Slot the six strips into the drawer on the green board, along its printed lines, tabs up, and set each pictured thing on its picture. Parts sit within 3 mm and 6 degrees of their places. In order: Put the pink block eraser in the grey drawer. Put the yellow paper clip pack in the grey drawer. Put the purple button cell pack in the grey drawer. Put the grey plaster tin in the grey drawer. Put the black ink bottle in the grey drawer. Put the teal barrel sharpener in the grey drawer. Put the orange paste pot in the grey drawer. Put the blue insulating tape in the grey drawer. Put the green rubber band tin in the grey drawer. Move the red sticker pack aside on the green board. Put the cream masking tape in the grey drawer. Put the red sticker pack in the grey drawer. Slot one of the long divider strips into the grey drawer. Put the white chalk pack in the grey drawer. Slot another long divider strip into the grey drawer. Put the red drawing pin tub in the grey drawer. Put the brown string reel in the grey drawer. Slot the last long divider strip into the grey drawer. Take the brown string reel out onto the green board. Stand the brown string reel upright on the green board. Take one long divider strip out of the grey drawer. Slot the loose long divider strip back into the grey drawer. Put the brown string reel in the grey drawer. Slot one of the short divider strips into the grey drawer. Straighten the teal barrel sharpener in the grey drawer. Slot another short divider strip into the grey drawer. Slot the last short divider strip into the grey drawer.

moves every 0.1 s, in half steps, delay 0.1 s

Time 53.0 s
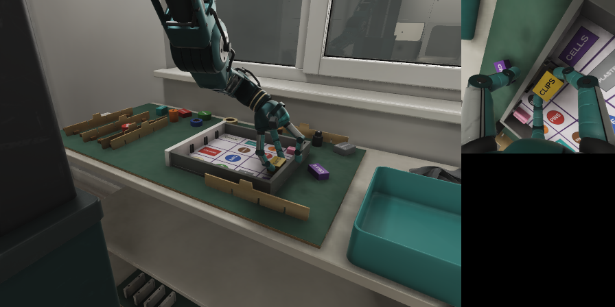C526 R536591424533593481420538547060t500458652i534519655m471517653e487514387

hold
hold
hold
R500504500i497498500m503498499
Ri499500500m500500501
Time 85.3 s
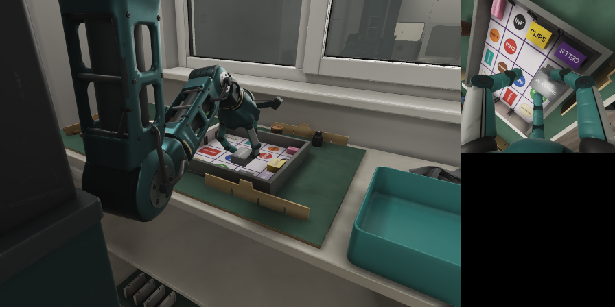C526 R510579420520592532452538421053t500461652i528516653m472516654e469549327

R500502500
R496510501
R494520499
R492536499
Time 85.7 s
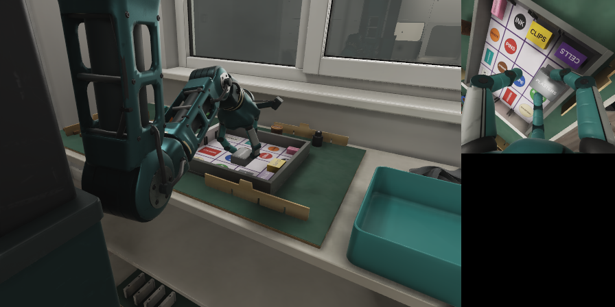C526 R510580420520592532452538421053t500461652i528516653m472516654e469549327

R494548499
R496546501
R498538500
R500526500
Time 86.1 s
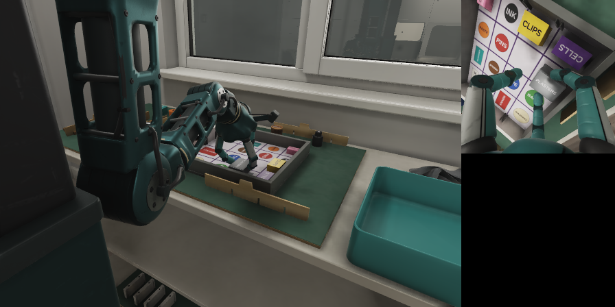C526 R509589420520593532452538421053t500461652i528516653m472516654e469549325

R500516500
hold
hold
hold
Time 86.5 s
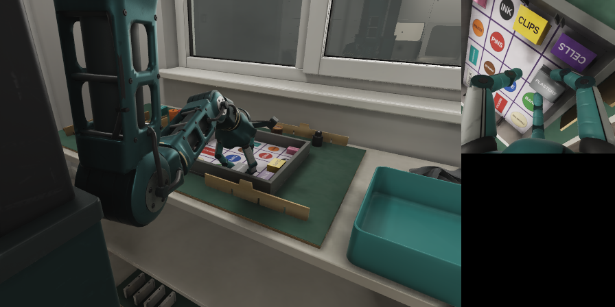C526 R509591420520592533452539421052t500461652i528516653m472516653e469549325

Ri497498499m503498499
Ri499500500m500500501
Rt500499500i501500500m499500500
Rt500498500i501501500m499501500
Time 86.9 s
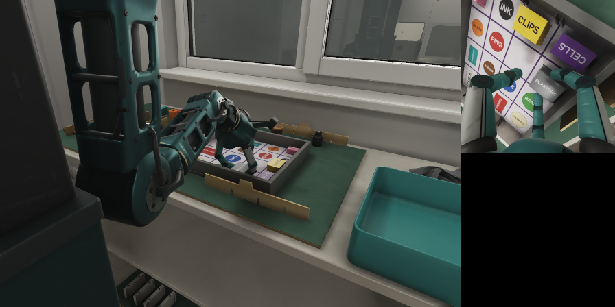C526 R509591420520592532452538421054t500461652i529517653m471517654e469549325

R500502500t500499500
Rt500501500
Rt500503500
Rt500504500
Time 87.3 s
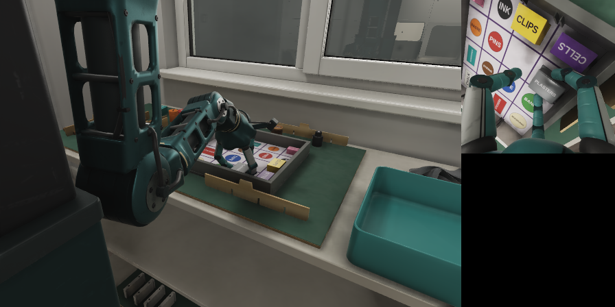C526 R509592420520592532452538421055t500461652i530517653m470517654e469549325

hold
hold
R500498500
R500492500
R500480500
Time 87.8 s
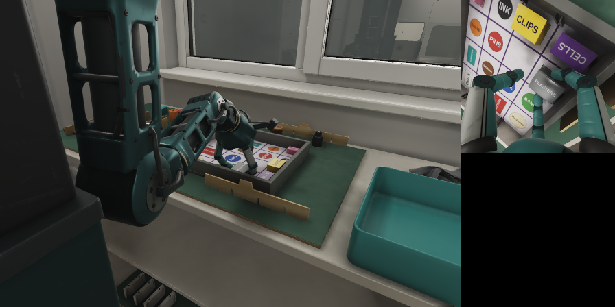C526 R509591420520592532452538421053t500464652i530517653m470517654e469549325

R500462500
R507448507498502502500
R517442520497504505500t500499500i503502499m497502499
R536454539493508505500
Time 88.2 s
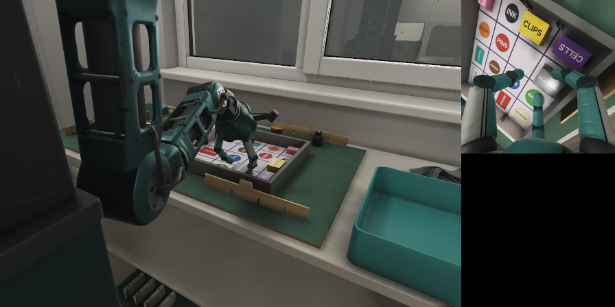C526 R509583421520593532451537421053t500464652i530517653m470517653e470549329

R560478562491514509500
R578496575488518512500i501500500
R584502576488518514500
R586502574488518512500
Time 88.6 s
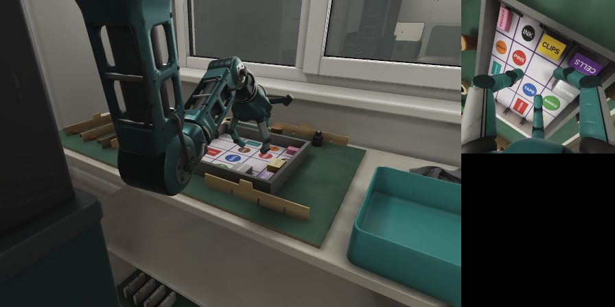C526 R522579433516596523441528424058t500463652i533519652m468519653e479548351

R587502570488518512500
R589502566490518512500
R586504558490518512500
R572504546491514509500
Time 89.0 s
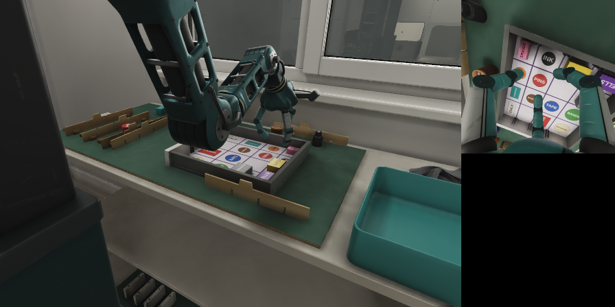C526 R540580447509599513430516431058t500463652i533519652m467519653e493538373

R547502531495508505500
R524500515498504502500
hold
R500500500
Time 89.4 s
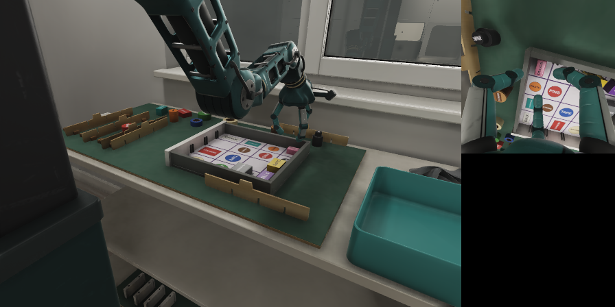C526 R548580453505599509425510434058t500463652i533519652m467519653e498533380

hold
hold
hold
R500498500
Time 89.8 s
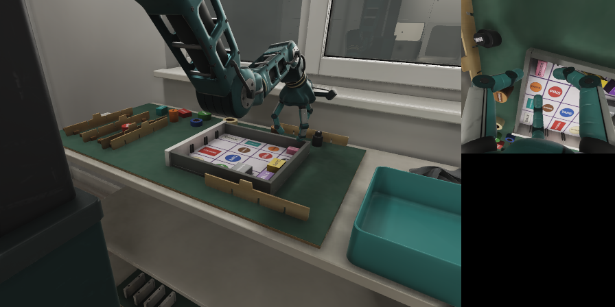C526 R548580453506599509425510434058t500463652i533519652m467519653e498533379

hold
Re500508500
Re500514502
Re500522502
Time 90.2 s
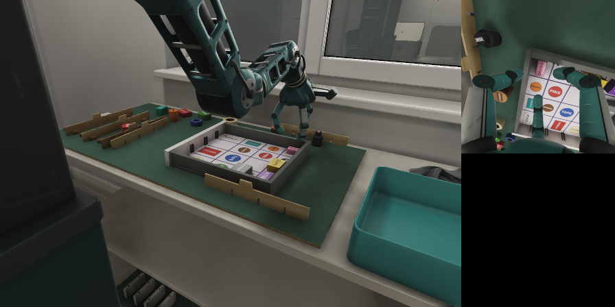C526 R548580452506599509425510434058t500463652i533519652m467519653e498534380

Re503524504
R500498500e503530506
Re503532508
Re505534507
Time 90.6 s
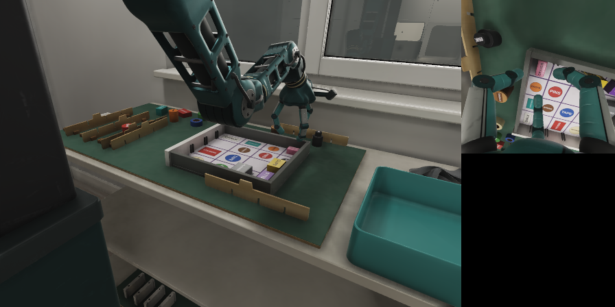C526 R548580453506599509425510434058t500463652i533519652m467519653e499540380

Re505534509
Re505534509
Re506534511
Re506534511
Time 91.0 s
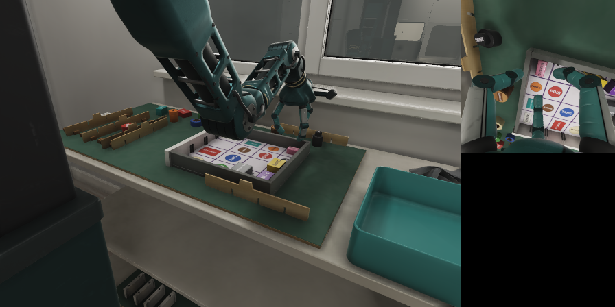C526 R548580453506599509426510434058t500463652i533519652m467519653e500547382

Re506532511
R500500500e506528511
Re505524509
Re505522509
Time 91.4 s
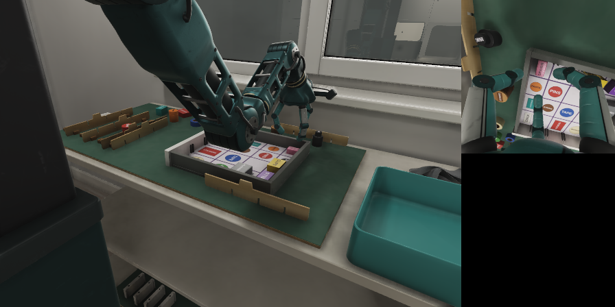C526 R548580452506599509425510434058t500463652i533519652m467519653e501553384

Re503518508
R500502500
Re501506504
hold
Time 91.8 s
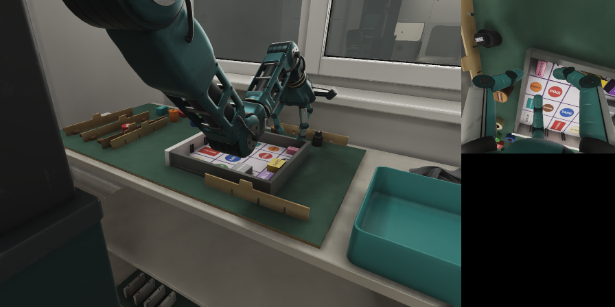C526 R548580453506599509425510434058t500463652i533519652m467519653e502556386

hold
hold
hold
R509500509500502500500t500502501i497498500m503498500
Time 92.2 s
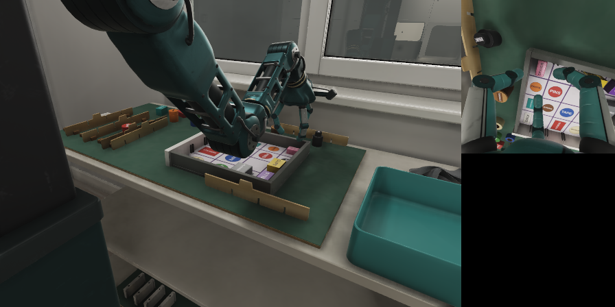C526 R548580453506599509425510434058t500463652i533519652m467519653e502556386

R523498521t500508501i492496500m508495500
R549488541502504500500t500511500i490494500m511494500
R567480559502504502500t500512500i490494500m510494500
R576474563504506501500t500504499i496497499m504497499
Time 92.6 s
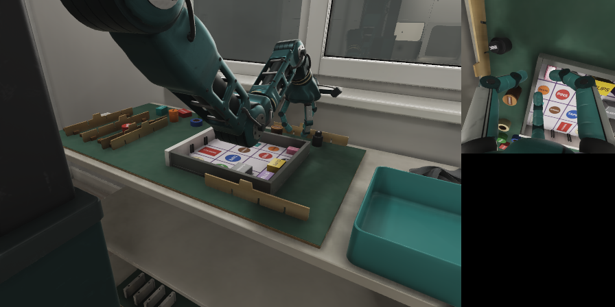C526 R557578460505599509424510436037t500474653i524514653m477513653e508547392

R573474558t500501500i499499500m502499500
R564478549504504501500t500501500i499499500m502499500
R555484542t500506499i493496498m507496498
R537492529502502500500t500502500i499499500m502499500
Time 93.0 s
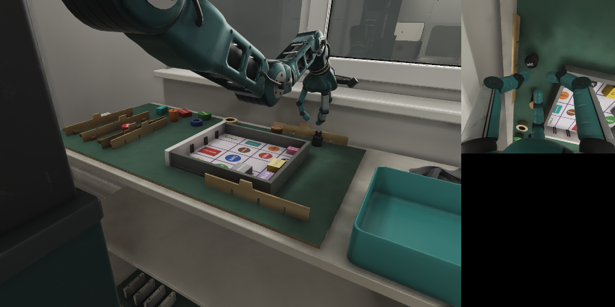C526 R571574472504599511422510438026t500478652i519511651m482510652e517528400

R521496517t500502499i497498499m503498499
R509500507t500499501i501501501m498501501
hold
hold
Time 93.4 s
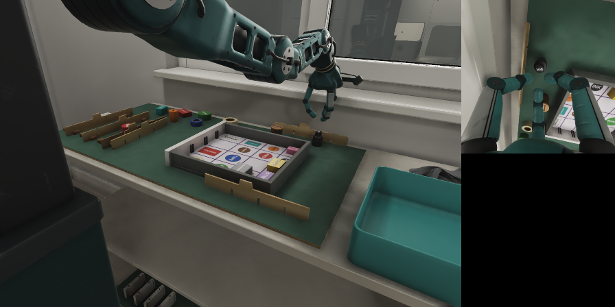C526 R573574473504599511422510439026t500479653i519511652m482511652e518522402

Rt500498500
Rt500498500
R502498502
R502498502e502506502
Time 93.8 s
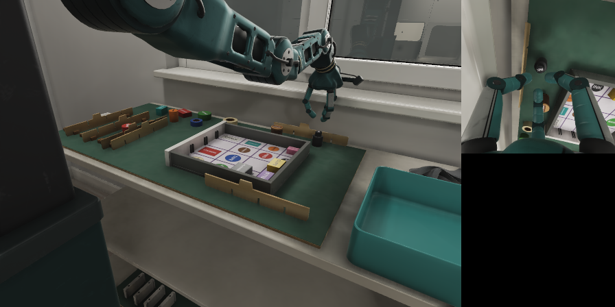C526 R573574473505599511422511439027t500479652i519511652m481511652e518522402

Rt500497500e502516502
Re503522504
Rt500497501e503520504
Re503520506
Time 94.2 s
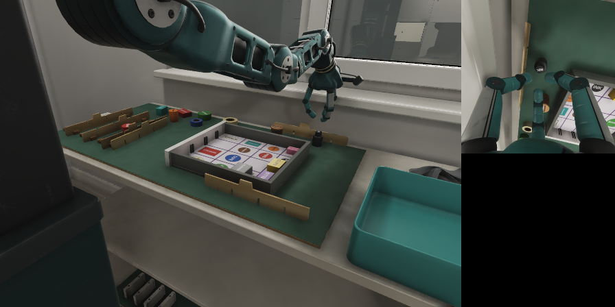C526 R573574473505599512422511439027t500478652i519511652m481511652e518528402

Re505518505
Re505516505
Re505514505
Re505510505
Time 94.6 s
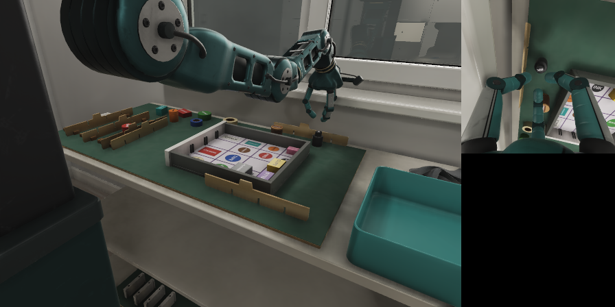C526 R573574473505599512422511439027t500478653i519511652m481511652e519533403

hold
R502500502t500497500e502500502
hold
hold
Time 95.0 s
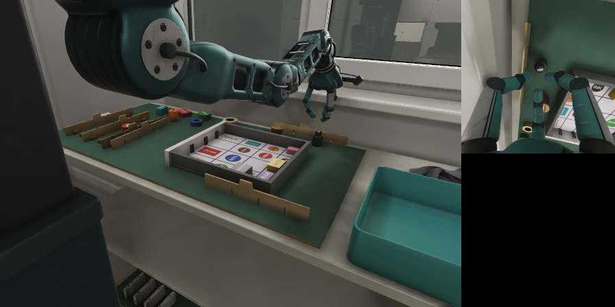C526 R573574473505599512422511439028t500478652i519511652m481511652e519535403

hold
R503506504498500498500
R503516504497502496500
R503532506495500495500
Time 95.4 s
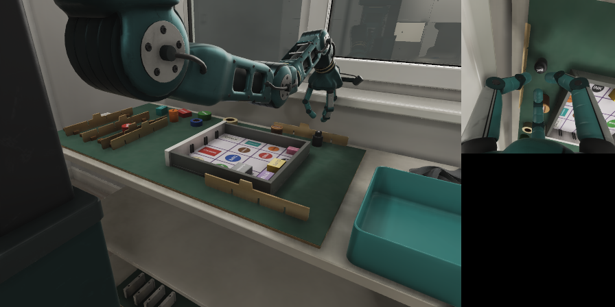C526 R573574473507599512422513439028t500477652i519511652m481511652e519536403

R503548506493500493500
R501552506
R501554506
R503544506
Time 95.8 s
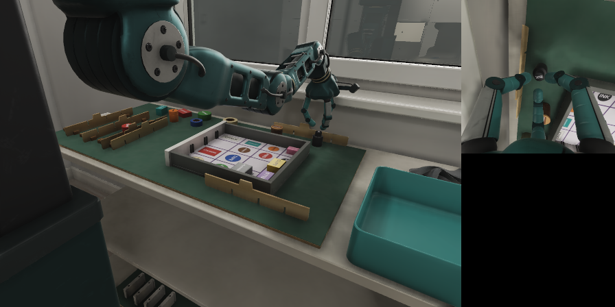C526 R573583473511599510422515440028t500476653i519511652m481511652e517540403

R500536502t500499500
R500518498t500502500
R497510496
Rt500502500
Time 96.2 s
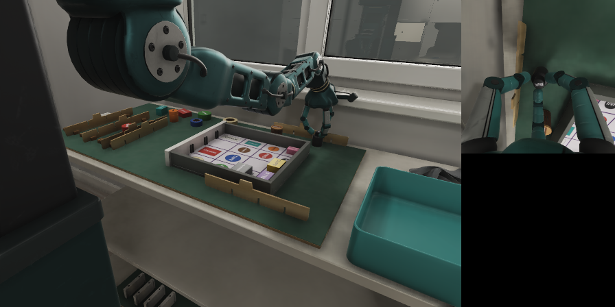C526 R573588474510599509422514439028t500477653i519511652m481511652e517539403

R500504500
hold
hold
Rt500503500i498499500m502499500
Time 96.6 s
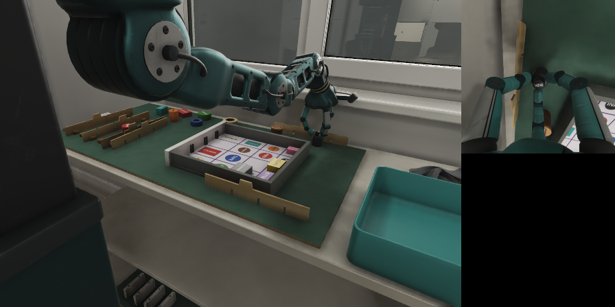C526 R573588474510599509422513439028t500478653i519511652m481511652e517539403

Rt500509500i493496500m504498500
Rt500505500i491495500
Rt500506500i496498500m504498500
Rt500502499i497498499m501500499
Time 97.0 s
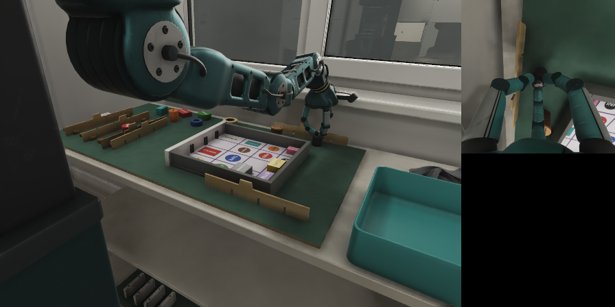C526 R573588473510599509422513439018t500483653i515508653m484509653e517539403

Rt500505497i495497497m505497497
Rt500506497i493496496m507496496
R500496500m506496497
R500490500t500505498i495497497m505497498
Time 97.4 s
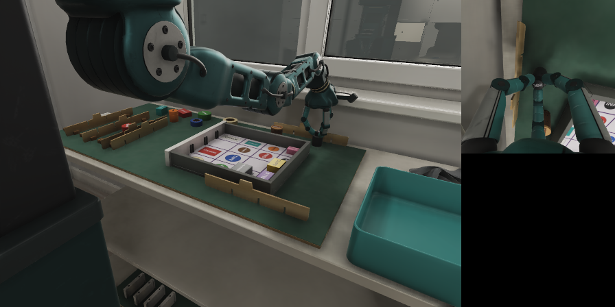C526 R573588473510599508422513439017t500485652i514508652m484509652e517539403

R500474500t500504498i495497498
R500454498500500498500
R501432496
R508420489500504500500
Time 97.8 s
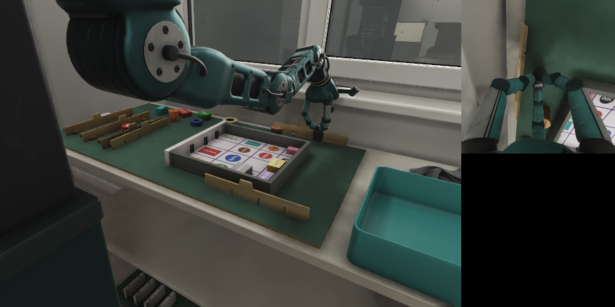C526 R573580473511599508422514439017t500484652i514508653m484509652e517538403

R535434466500516502500
R562458442501526504500
R576472428501532504500
R576472424501534504500
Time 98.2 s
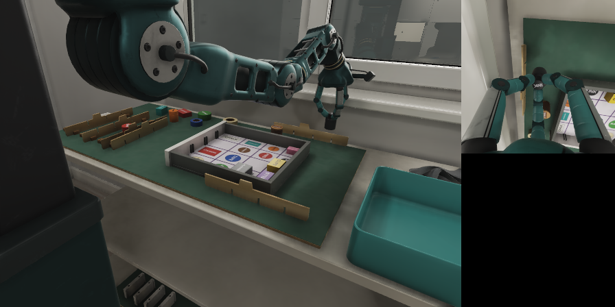C526 R584569463510599508413513452017t500484652i514508653m484509652e523533401

R571468423500534502500
R567462421502534502500
R563462420502534502500
R562464418502534502500
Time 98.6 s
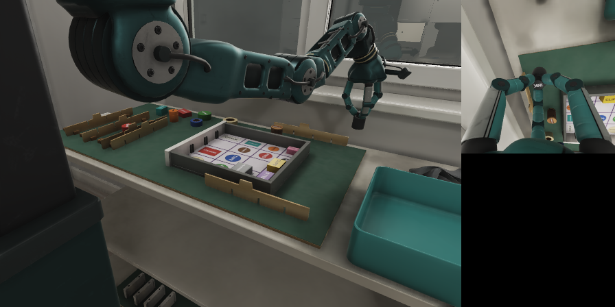C526 R599561445510599507403511477017t500484652i514508653m484509652e531530395

R560464416500532502500
R556462415500532502500
R553460411500534502500
R549466410503534504500
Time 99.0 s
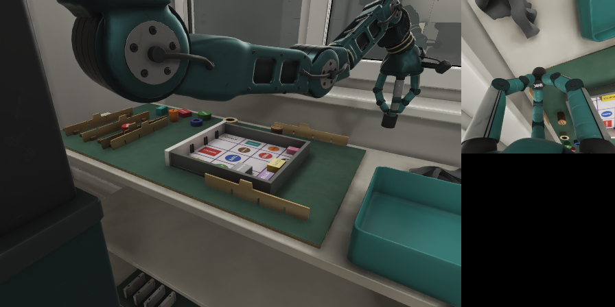C526 R610555430510599505401510498017t500484652i514508653m484509652e539524388

R547472410502534502500
R542482417500530502500
R529490439500522502500
R517496463500514500500
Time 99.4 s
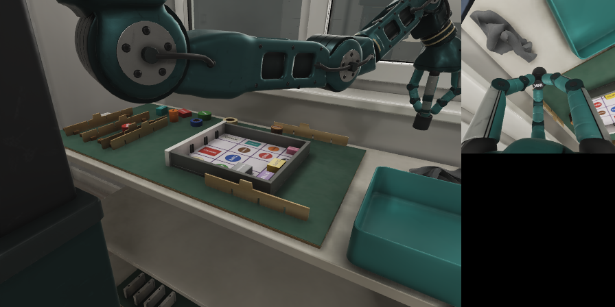C526 R618551413509599505402508519017t500484652i514508653m484509652e544520381

R506498485
hold
hold
hold
B499500496
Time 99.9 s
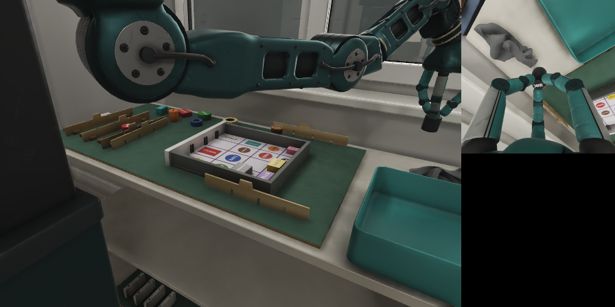C526 R619550411510599504403509521017t500484652i514508653m484509652e545520380

B498500490
B497500482
B496500474
R501500496 B495500467
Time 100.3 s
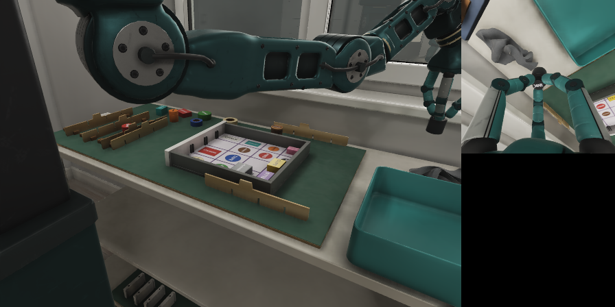C526 R623550403510599504404509525017t500484652i514508653m484509652e547520376

B493500460
B492500454
R500498498 B491500447
B490501441
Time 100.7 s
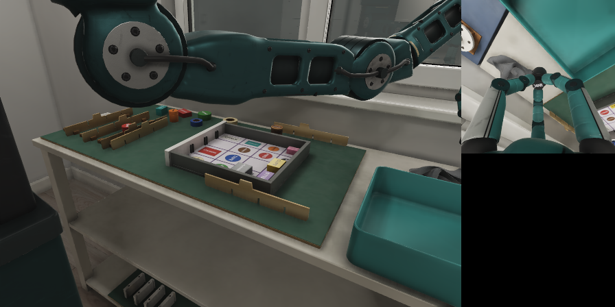C526 R630550380510599503408509537017t500484652i514508653m484509652e552520362

B489501435
R500500498 B488501431
B487501427
R500498498 B486501422
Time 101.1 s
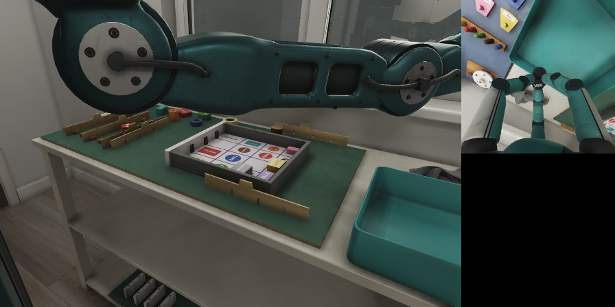C526 R636550347511599501415509552017t500484652i514508653m484509652e555520340

B486501419
R500498498500502500500 B486501415
B485501413
B485501411
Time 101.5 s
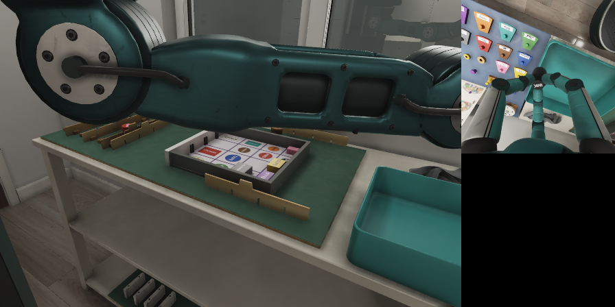C526 R634550301510599498430508571017t500484652i514508653m484509652e554520312

R498498500 B484501411
B485501410
Rt500503499i495498497m505496497 B484501410
B485501411
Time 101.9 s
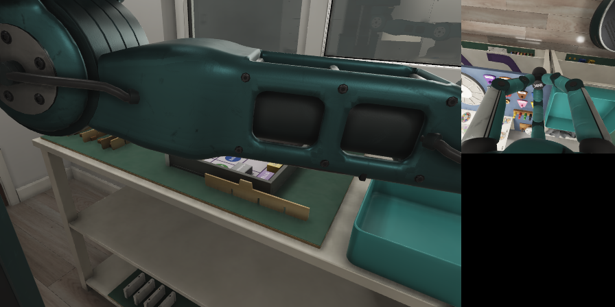C526 R620550253510599496450508586017t500484652i514508653m484509652e546520284

B485501412
B486501414
Ri495498498m505496498 B486501417
B486501421
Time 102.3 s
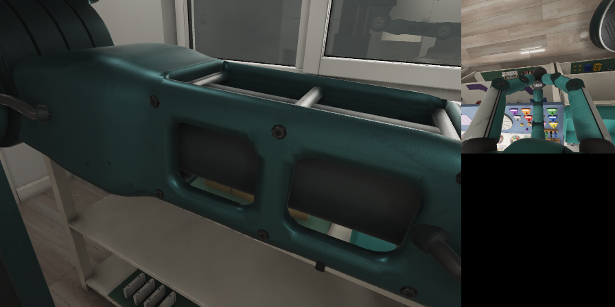C526 R596550211508599494473508596017t500484652i514508652m485509652e531520260

B487501425
B488501430
Ri495498498m505496498 B489501435
R502500502i495498498m505496498 B489501441
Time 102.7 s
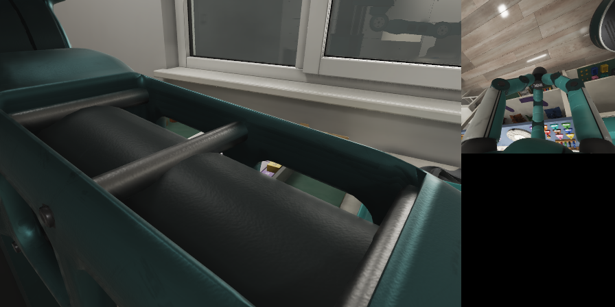C526 R567550181507599492494508599017t500484652i514508652m484509652e515520243

Ri495498498m505496498 B490501447
Ri495498498m505496498 B492501453
R502498502i495498498m505496498 B493501460
Ri495498498m505496497 B494501467
